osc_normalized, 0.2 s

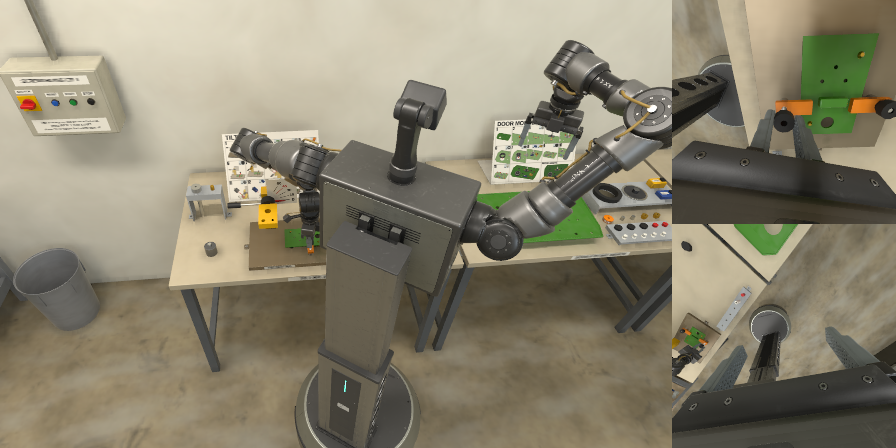R 409 -285 652, 0 0 -100, 0 -100 0, 110. L 216 364 94, 0 0 -100, 94 34 0, 27. Base. Camera -748 -230 1341, 63 32 -71, 47 -88 3

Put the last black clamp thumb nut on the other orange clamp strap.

[0.000, 0.000, 0.000, 0.000, 0.000, 0.000, -1.00, 0.003, 0.001, -0.022, 0.000, 0.000, 0.000, 0.67, 0.000, 0.000, 0.000]
